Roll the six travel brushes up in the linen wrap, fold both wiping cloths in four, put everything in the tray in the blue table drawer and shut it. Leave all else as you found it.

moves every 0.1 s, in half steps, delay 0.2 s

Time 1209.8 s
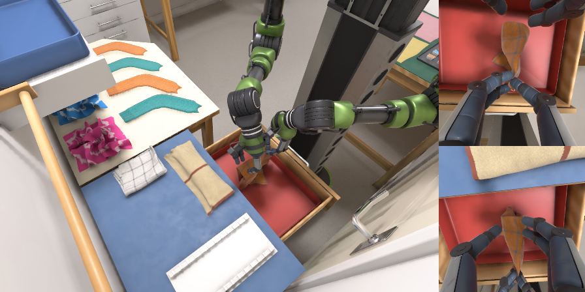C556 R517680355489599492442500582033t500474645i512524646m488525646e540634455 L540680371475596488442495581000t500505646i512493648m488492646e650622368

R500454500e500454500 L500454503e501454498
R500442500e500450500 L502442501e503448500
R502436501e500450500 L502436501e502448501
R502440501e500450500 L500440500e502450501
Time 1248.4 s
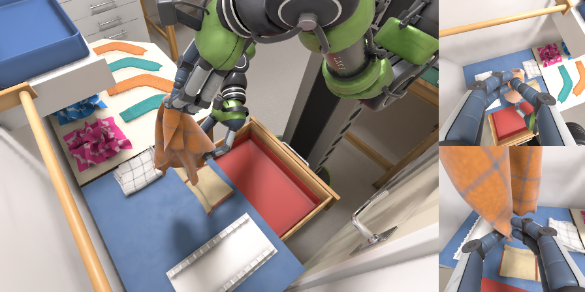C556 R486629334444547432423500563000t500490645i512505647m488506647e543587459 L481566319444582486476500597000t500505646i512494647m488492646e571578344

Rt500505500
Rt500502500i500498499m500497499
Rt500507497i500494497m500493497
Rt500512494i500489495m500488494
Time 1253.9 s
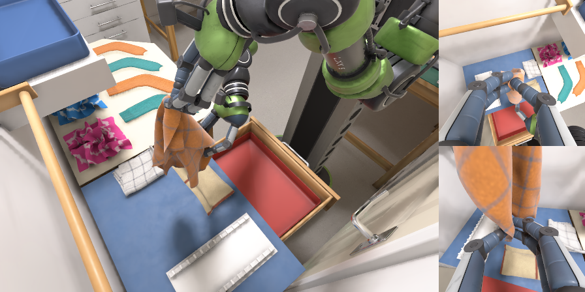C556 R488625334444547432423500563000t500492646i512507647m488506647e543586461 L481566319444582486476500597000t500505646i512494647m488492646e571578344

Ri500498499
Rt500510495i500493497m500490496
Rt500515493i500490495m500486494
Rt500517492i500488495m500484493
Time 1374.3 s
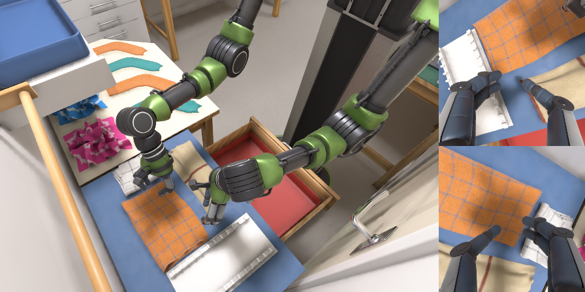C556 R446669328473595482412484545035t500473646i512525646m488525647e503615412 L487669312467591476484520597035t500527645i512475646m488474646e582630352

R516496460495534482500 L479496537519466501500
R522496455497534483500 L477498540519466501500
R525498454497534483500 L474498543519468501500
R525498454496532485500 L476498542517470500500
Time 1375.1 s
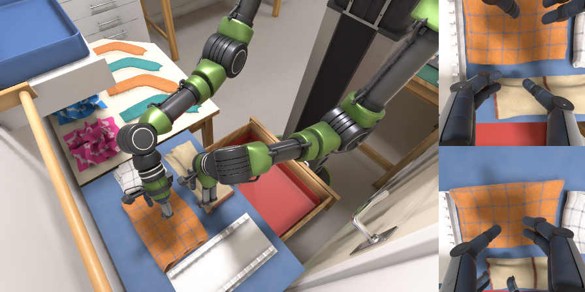C556 R453669313487598487437502578035t500473646i512525646m488525647e501608403 L479669325475596485447499585035t500527645i512475646m488474646e580630354

hold
hold
R502498501
hold
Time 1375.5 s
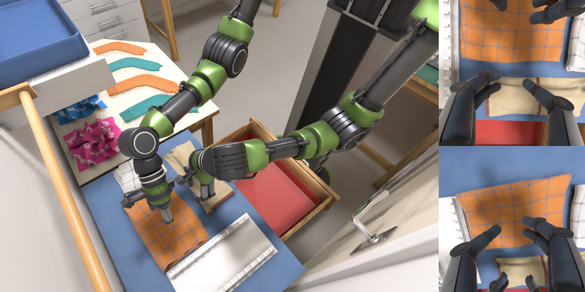C556 R454669310489599488442504581035t500473646i512525646m488525647e501607401 L478669327476596487442497581035t500527645i512475646m488474646e580630354

B501500500
B508500500
B519500499
B530500498
B535500498
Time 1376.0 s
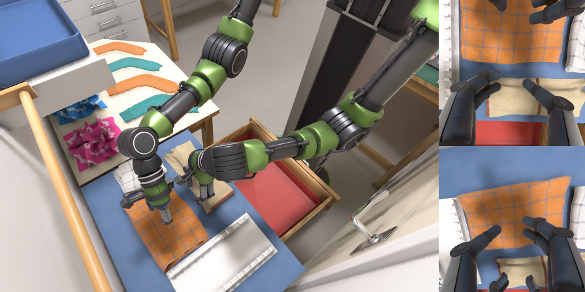C556 R453668309488599487442504581035t500473646i512525646m488525647e500607401 L477668326475596487442497581035t500527645i512475646m488474646e579630354

B532499499
B522499499
hold
hold
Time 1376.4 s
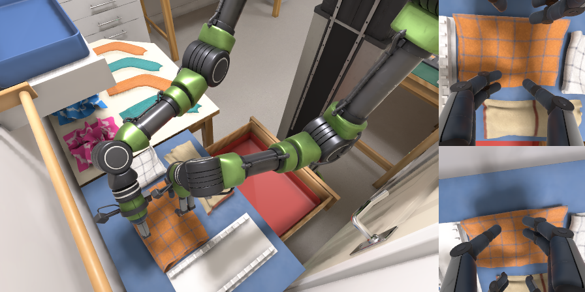C556 R439670301489599488442504582035t500473646i512525646m488525647e489606393 L463670317476596487442497582035t500527645i512475646m488474646e567630346

hold
hold
hold
hold
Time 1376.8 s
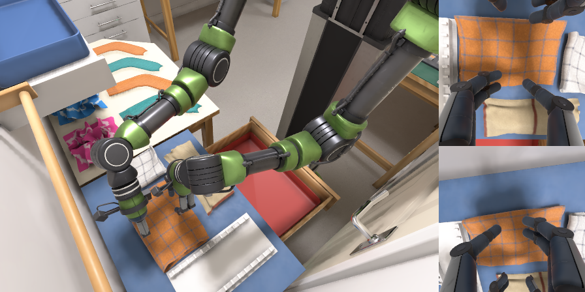C556 R441668302488598487442504582035t500473646i512525646m488525647e488607393 L465668319475596487443497582035t500527645i512475646m488474646e566630345

hold
hold
hold
hold
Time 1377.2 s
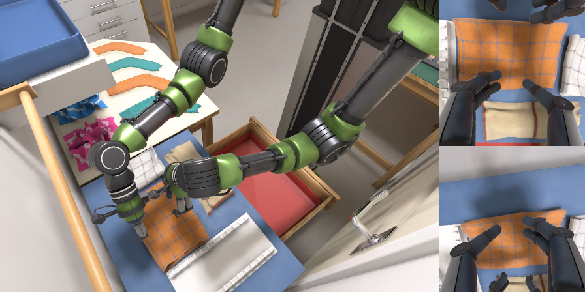C556 R439669301489599488442504582035t500473646i512525646m488525647e487607392 L463669318476596487442497582035t500527645i512475646m488474646e566630345

hold
hold
R500504500 L500504500
R502506501 L502508501
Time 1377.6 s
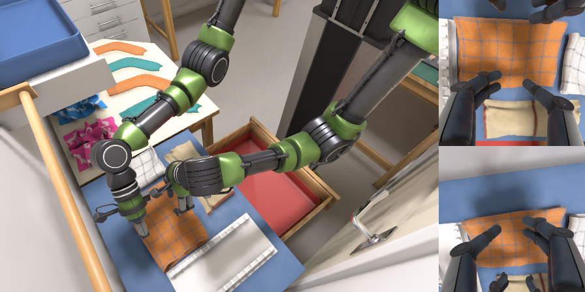C556 R440669302489599488442504582035t500473646i512525646m488525647e487607392 L464668318476596487443497582035t500527645i512475646m488474646e566630345

R504512501 L503514502
R504518501 L502520501
R504524501 L502524501
R503528500 L501526498
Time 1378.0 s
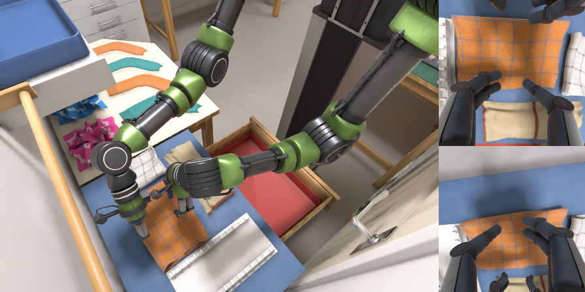C556 R440670301489599488442504582035t500473646i512525646m488525647e487607392 L464670318476596487443497582035t500527645i512475646m488474646e566630345

R504528498 L501528498
R504528498 L501528498
R504526498 L500528500
R501526498 L502528501
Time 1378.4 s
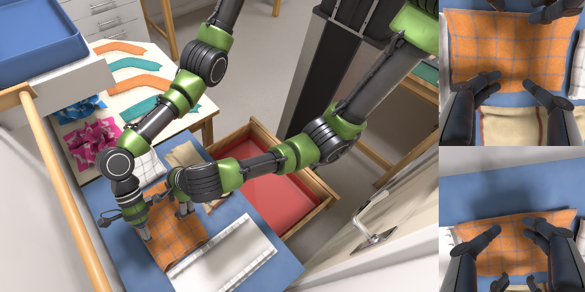C556 R440676301489599488442504582035t500473646i512525646m488525647e487605391 L464676318476596487443497582035t500527645i512475646m488474646e566630345

R503526500 L503526500500498500500
R503524500 L503524500
R503518500 L501520498
R503512500 L500514500
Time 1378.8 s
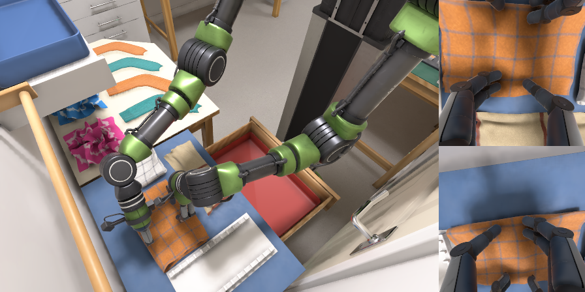C556 R440682300489599488442504582035t500474646i512525646m488525647e486603389 L464681317476596487442496581035t500527645i512475646m488474646e567630345

R503508502
hold
Rm500501501 Lm500499502
hold
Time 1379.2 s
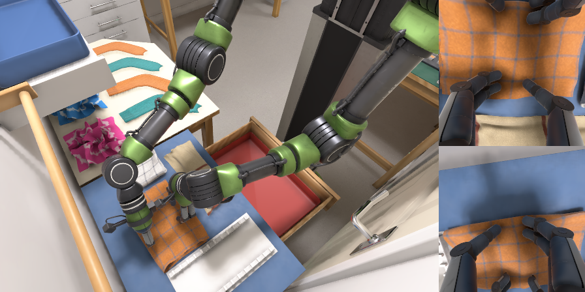C556 R441682300488599488442503582035t500474646i512525646m488525646e485601388 L464682317476596486442497581035t500527645i512475646m488475645e566630345

hold
Rt500505500i500495500m500497501 Lt500495500i500504500m500503501
hold
Rt500505500m500496501 Lt500495500i500504500m500503501
Rt500505500i500495500m500497501 Lt500495500i500504500m500503501
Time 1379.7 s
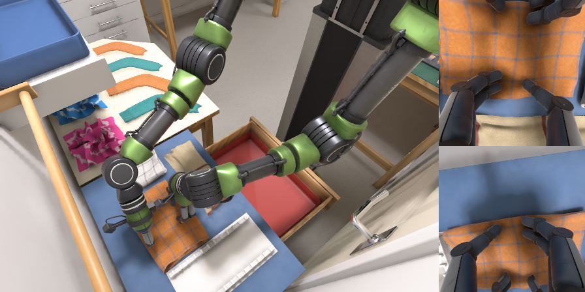C556 R440682300488599488442503582029t500477646i512522646m488523646e485601387 L464682317476596486442497581030t500523645i512478646m488477645e566630345

Rt500505500i500495500m500497501 Lt500495500i500504500
Rt500505500m500497501 Lt500495500i500504500m500503501
Rt500505500i500495500m500497501 Lt500495500i500504500
Rt500505500i500495500m500497501 Lt500495500i500504500m500502501
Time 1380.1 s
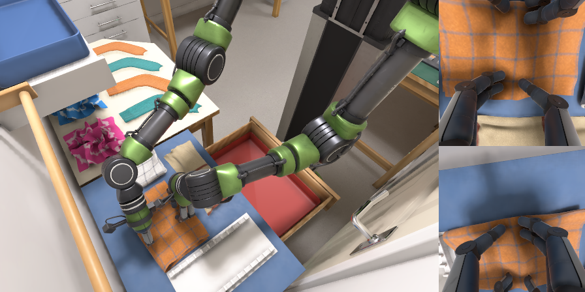C556 R440683300488599488442503582020t500482646i512518646m488520646e485601387 L463682317476596486442497581021t500518645i512481646m488479645e566630345

Rt500505500i500495500m500497501 Lt500495500i500504500m500502501
Rt500505500i500495500m500497501 Lt500495500i500504500
Rt500505500i500495500m500497501 Lt500495500i500504500m500502501
Rt500505500i500495500m500497501 Lt500495500i500504500m500501502
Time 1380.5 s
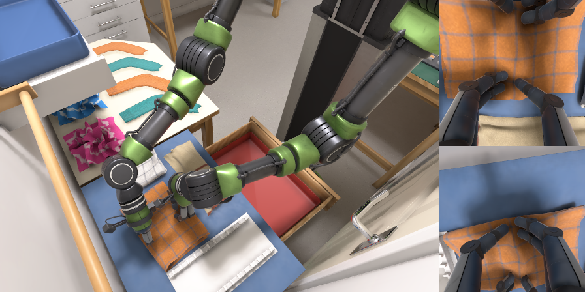C556 R440683300488599488442503582010t500487646i512513647m488516646e485601387 L463682317476596486442497581012t500513645i512486646m488482645e566630345

Rt500506500i500495500m500497501 Lt500495500i500504500m500501502
Rt500506500i500495500m500496501 Lt500495500i500504500m500501502
Rt500506500i500495500m500496501 Lt500495500i500504500m500502501
Rt500505499i500495500m500501500 Lt500495500i500505500m500503501
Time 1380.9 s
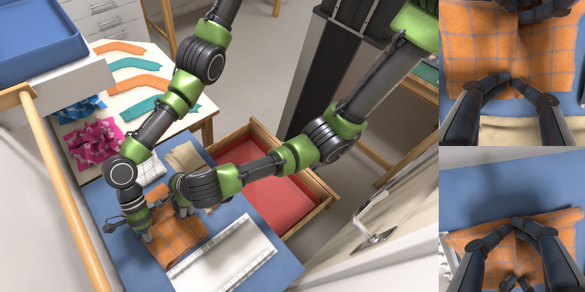C556 R440682300488599488442504582000t500493646i512507647m488513646e485601387 L463682317476596486442497581003t500507646i512490646m488484645e566630345

Rt500503499i500498500m500499500 Lt500496500i500505500m500503501
Rt500507496i500494497m500494498 Li500505500
Rt500512494i500491495m500490497 Li500506499m500502501
Rt500514492i500489494m500488496 Li500507499m500503501
